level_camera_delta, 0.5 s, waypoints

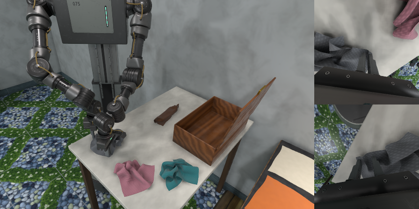R -309 808 835, 0 100 0, 100 0 7, 30. L -222 808 712, 0 100 -1, -24 -1 -97, 8. Base. Camera 822, 2 57 82, 100 -4 0

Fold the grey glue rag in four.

R500503500500500500491 L501502500500500500497
